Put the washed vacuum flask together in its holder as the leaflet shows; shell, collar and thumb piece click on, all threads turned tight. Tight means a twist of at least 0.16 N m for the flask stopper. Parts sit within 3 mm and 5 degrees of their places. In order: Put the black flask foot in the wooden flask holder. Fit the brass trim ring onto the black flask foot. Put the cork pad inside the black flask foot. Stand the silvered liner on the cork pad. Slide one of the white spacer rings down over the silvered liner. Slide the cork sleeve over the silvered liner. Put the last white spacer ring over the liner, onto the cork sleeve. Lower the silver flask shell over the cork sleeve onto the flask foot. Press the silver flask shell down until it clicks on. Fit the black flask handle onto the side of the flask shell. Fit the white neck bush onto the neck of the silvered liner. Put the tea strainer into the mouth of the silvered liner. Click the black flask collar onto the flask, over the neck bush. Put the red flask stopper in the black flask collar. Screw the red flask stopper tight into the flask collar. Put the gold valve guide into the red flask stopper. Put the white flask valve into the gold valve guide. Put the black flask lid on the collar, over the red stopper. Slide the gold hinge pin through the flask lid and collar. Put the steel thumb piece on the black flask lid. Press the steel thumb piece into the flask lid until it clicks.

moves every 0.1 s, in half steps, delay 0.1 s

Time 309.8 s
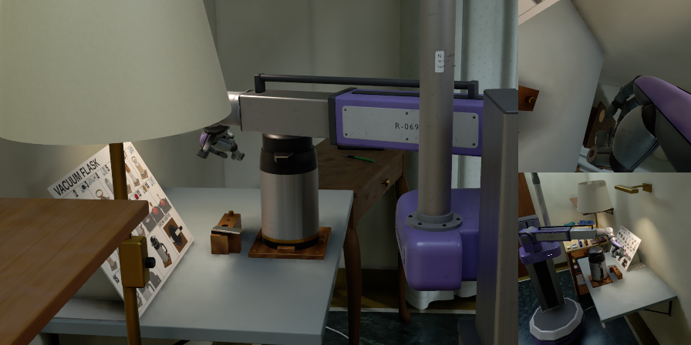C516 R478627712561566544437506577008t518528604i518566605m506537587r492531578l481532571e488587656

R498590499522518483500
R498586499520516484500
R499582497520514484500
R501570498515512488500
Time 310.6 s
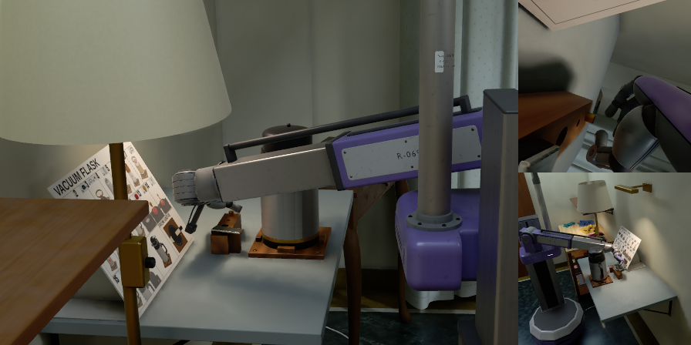C516 R478652712576547545450499587008t518529604i518566605m506537587r492531578l481532571e477618654

R501498498
hold
hold
R502506501
R502516501500498500500
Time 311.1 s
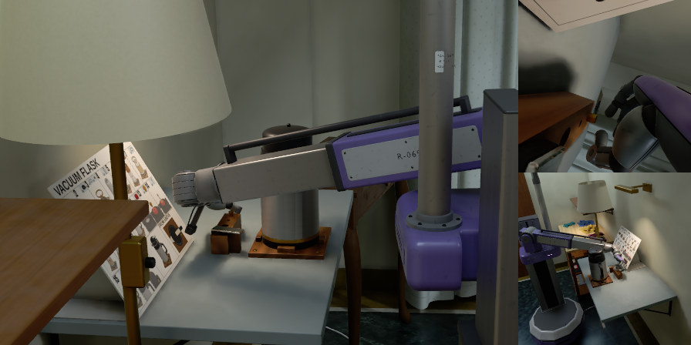C516 R478652712576547545450499587008t518529604i518566605m506537587r492531578l481532571e477619654

R502520501
R503516499
R503510499
hold
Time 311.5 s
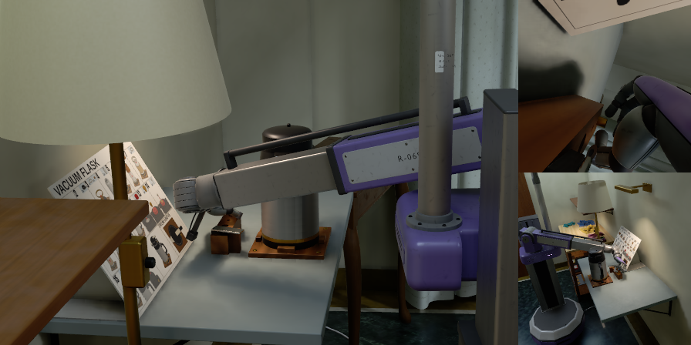C516 R478656712576547545449499586008t518529604i518566605m506537587r492531578l481532571e477622654

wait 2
Rt499503500i500497499
R500498500t500505500i501495499
hold
Rt500503500i501496499
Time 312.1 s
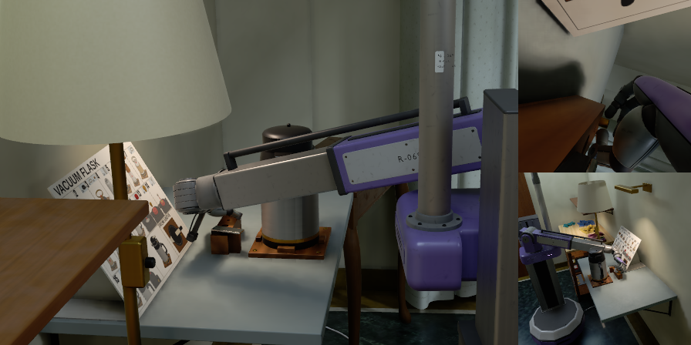C516 R478657712576547545449499586002t518532604i519562604m506537587r492531578l481532571e477623654

Rt500502500i500496499
Ri500496499
Rt500502500i500496499
Rt500499500i500499500
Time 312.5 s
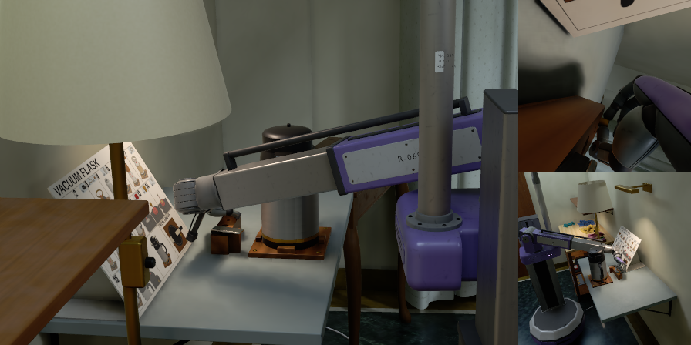C516 R478657712576547545449499586000t518534604i519559604m506537587r492531578l481532571e477623654

Rt500502498i500498499m500499497r500500498l501500498
Rt501504497i501497498m500498496r500499496l502499496
Rm500498496
Rt500504499i501495498m500498496r500499496l502500496
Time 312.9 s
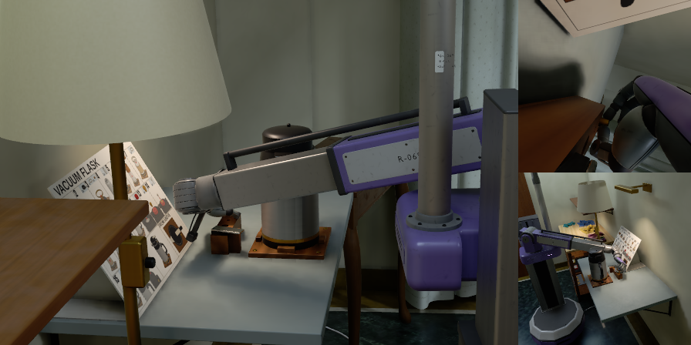C516 R478657712576547545449499586000t518535603i519558603m506536584r492531576l482531568e477623654

Rm500498496r500499496l502500496
Rm500498496r500499496
Rm500499496r500499496l501499496
R503498499i501495497m500499496r500499496l500499496
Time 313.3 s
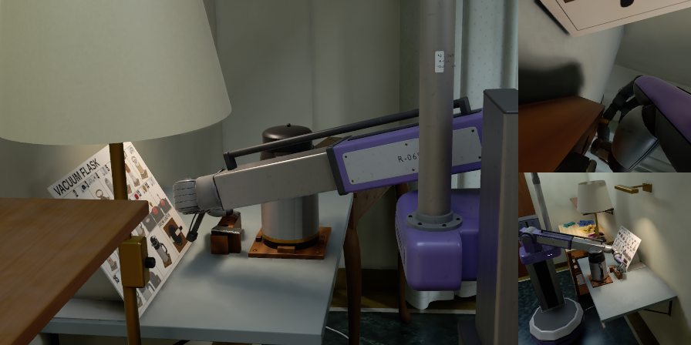C516 R478656712576547545449499586000t518536604i519558604m506533580r492529572l484531563e477623654

R503492499m500499496r500499496
R503486499m500499496r500499496l500500497
R503480499m501499496r500499496
R501480498
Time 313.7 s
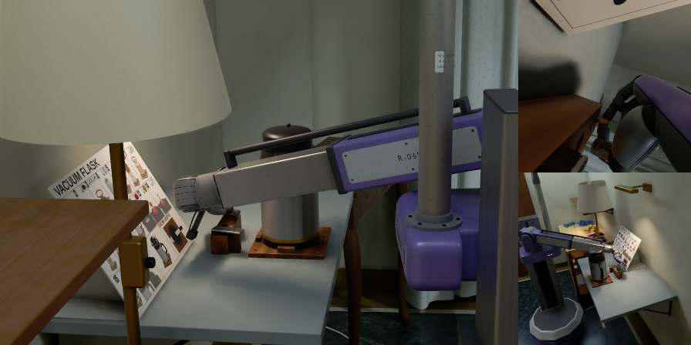C516 R478655712576547545449499586000t518536604i519558604m506532575r492528568l483530559e477622654

R500480500m500500497r500500497l500501499
R500484500
R503488499
R503494499m500500498r500501498l501500500
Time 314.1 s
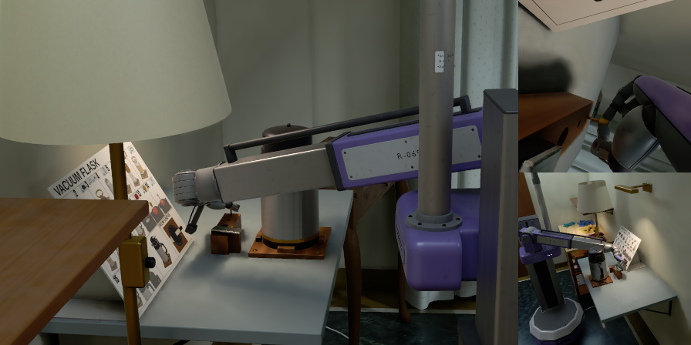C516 R478652712576547545449499586000t518536604i519558604m507532572r492528565l483531557e477618654

hold
hold
R503490499
R503480499
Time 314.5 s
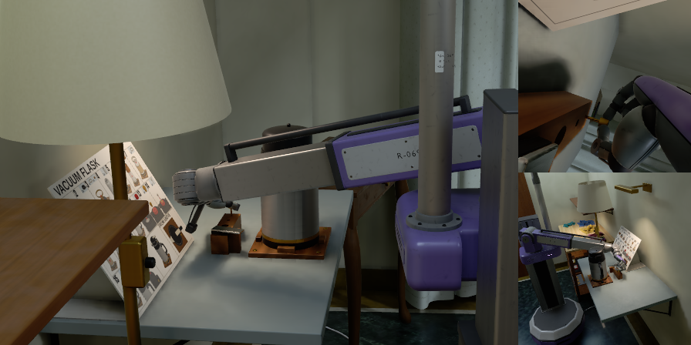C516 R478651712576547545449499586000t518536604i519558604m507532570r493529564l483531557e477618654

R503474499
R503474499
R502472501497502501500
R502466501494506506500
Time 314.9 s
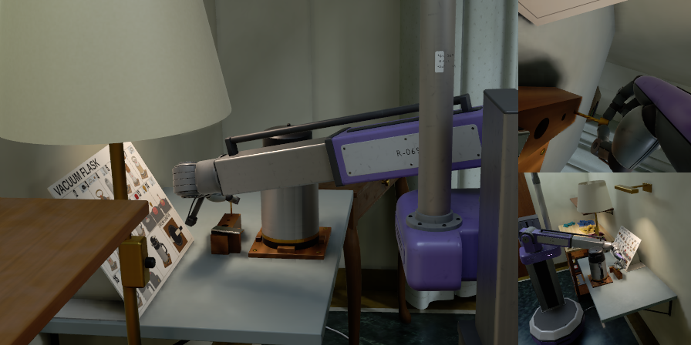C516 R478647712576547545449499586000t518536604i519558604m507532570r493529564l483531557e477615654

R503446502488516516500
R507426504479524525500
R517420511475532532500
R530424517473534535500
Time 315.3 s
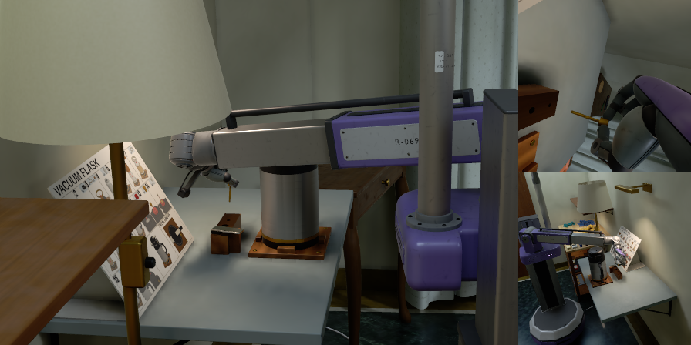C516 R479636712574560530460503592000t518536604i519558604m507532570r493529564l483531557e476601658

R541432521470536536500
R547436523470536536500
R551440521470536536500
R553440517470536536500
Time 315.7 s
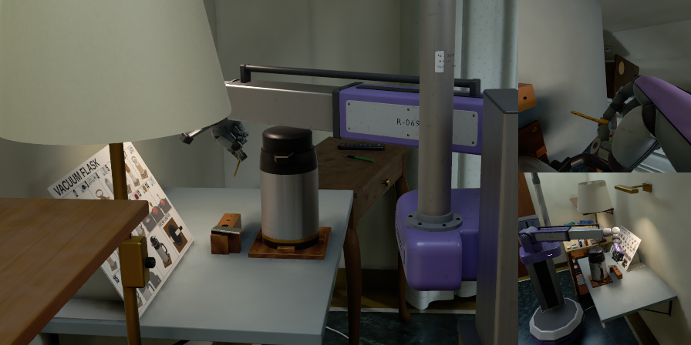C516 R487622715557582495484517597000t518536604i519558604m507532570r493529564l483531557e487574676

R560440510470536536500
R565442501471536534500
R575444491471534534500
R581444481471534534500
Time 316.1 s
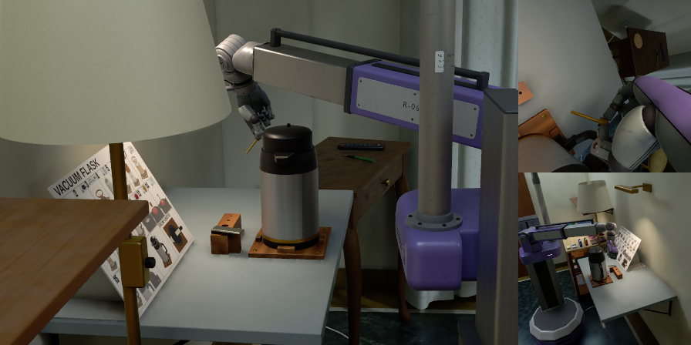C516 R497612715533589469500533594000t518536604i519558604m507532570r493529564l483531557e500561686

R590446470471534534500
R599448461472534532500
R603448454472534532500
R604452452471534534500t501504497r499500498
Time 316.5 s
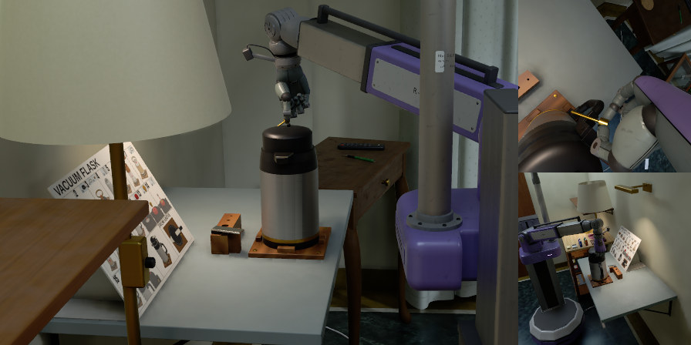C516 R517600707498584446513554583000t518536604i519558604m507532570r493529564l483531557e533548690

R595464456471534534500
R583482463472534532500
R559516474471532531500
R539548484471532531500
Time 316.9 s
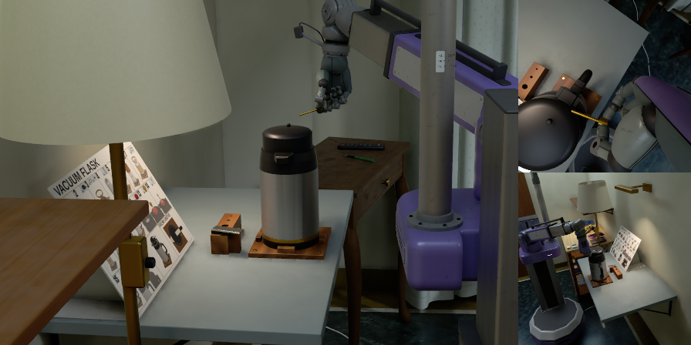C516 R532596699464568435515572567000t518536604i519558604m507532570r492528564l483531556e559548689

R520568494473530531500
R511572498477528528500
R494554501485520519500
R482530503492510509500
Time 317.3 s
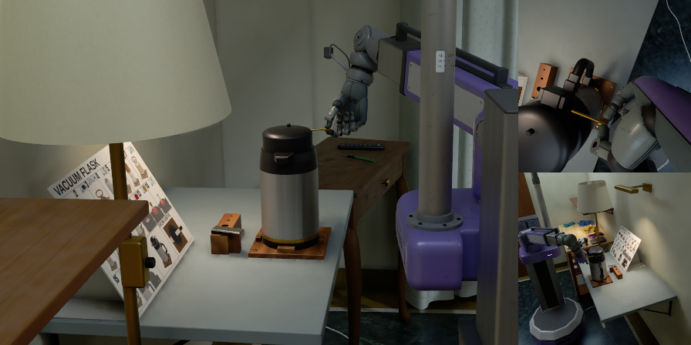C516 R533607698442549435512584553000t518536604i519558604m507532570r492528564l483531556e569561690

R485510502498504503500
hold
hold
R503498499500500500500
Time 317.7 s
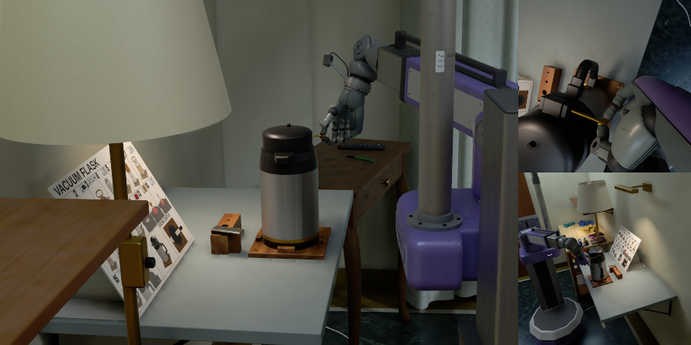C516 R530610699439546435511585551000t518536604i519558604m507532570r492528564l483531556e569566691

R501498498
hold
R501500498499500502500
R500500500
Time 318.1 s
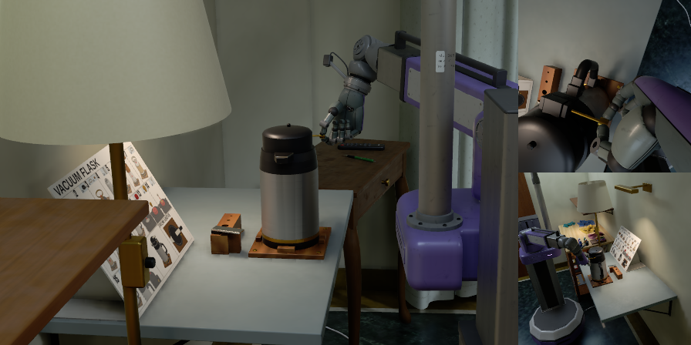C516 R530610699439546435511586551000t518536604i519558604m507532570r492528564l483531556e569566691

R497500501
R496498500
R494498498
hold
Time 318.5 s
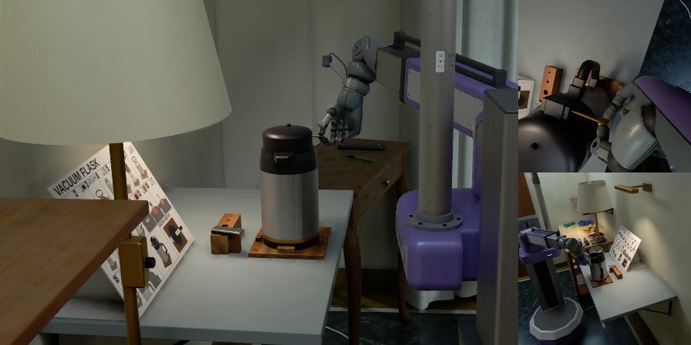C516 R529610699439545435510586550000t518536604i519558604m507532570r492528564l483531556e568566692

hold
R501498498
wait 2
R496498500502498501500
R490498501
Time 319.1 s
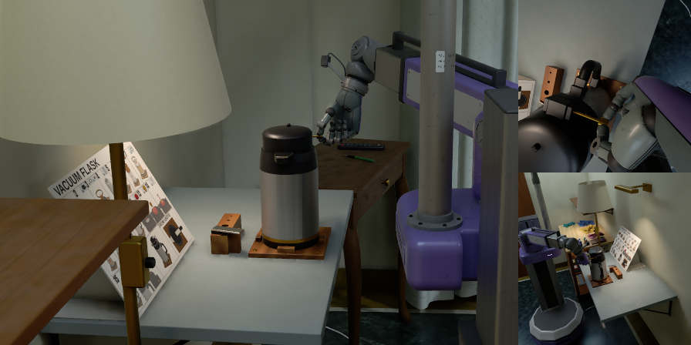C516 R528610699439545435510586550000t518536604i519558604m507532570r492528564l483531556e568566692

R486498503
R485498502
R480498502
R477498502
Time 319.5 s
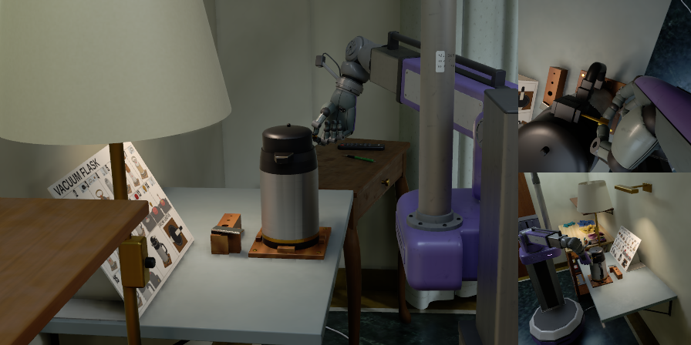C516 R524610700440546435510586551000t518536604i519558604m507532570r492528564l483531556e564566693

R479498503
R483498504
R487498501
R490498501
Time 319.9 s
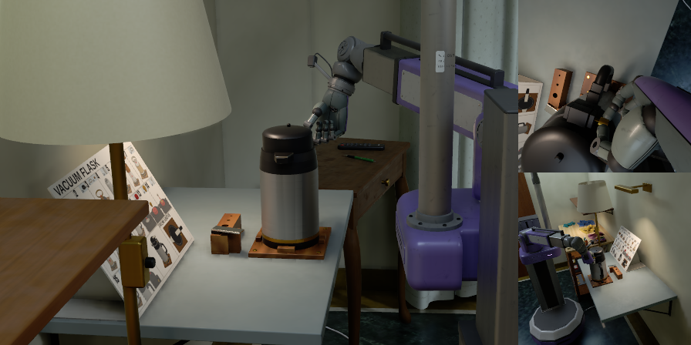C516 R521610701439546435510586551000t518536604i519558604m507532570r492528564l483531556e562566694

R494498498
hold
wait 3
Rt500502499i500498499r500500499
Rt500500501i500501500r500500499l499500500
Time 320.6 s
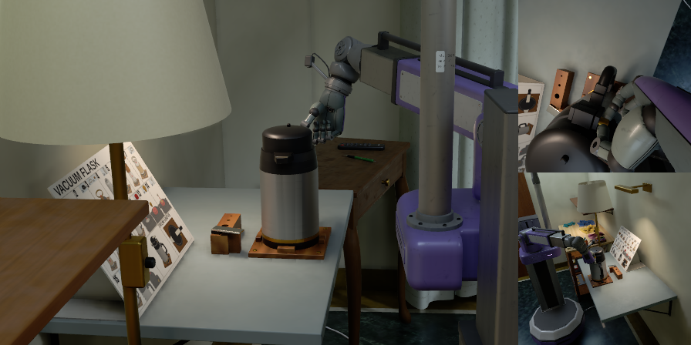C516 R519610701439546435510586551000t518536604i519558604m507532570r492528564l483531556e560566694

Rt500499500r499500500l499500500
Rr499500500l501500500
Rt500499499i500501500r500501500l501500500
Rt500498500r501500500
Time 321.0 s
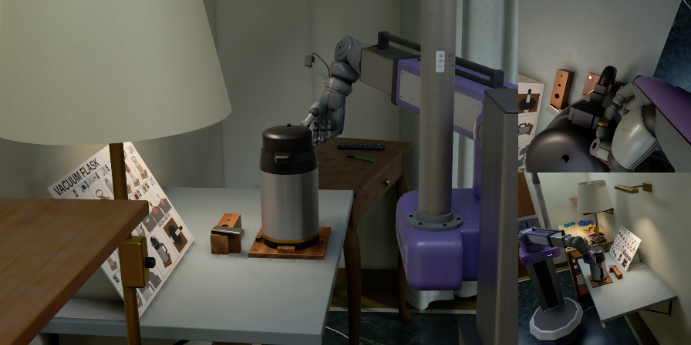C516 R519610701439546435510586551000t518535604i519560604m507532570r492528564l482531556e560566694

Rt500494500i499505501m500500501r500500501l500500501
Rt500492501i499507501m500501508r500500503l500499505
Ri499505501m500502509r499502510l500500509
Rt499496500m500504510l500500506
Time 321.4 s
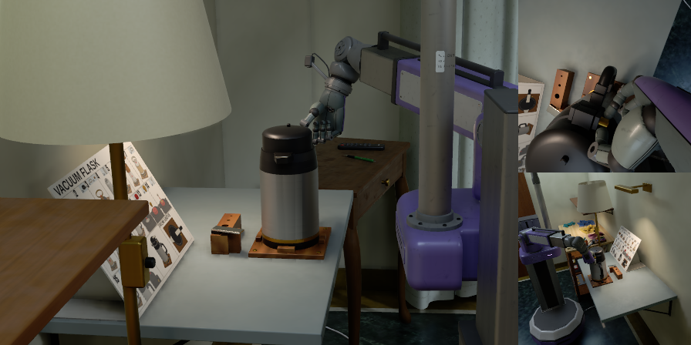C516 R519610701439546435510586551002t518531604i518564605m507532572r492529566l482531557e560566694

R502498504m499503509r500501506l500502508
R506498513m499502507r500501503
R508498521t499500500m500501505r500501504l500502506
R509496527t500502500l500501502
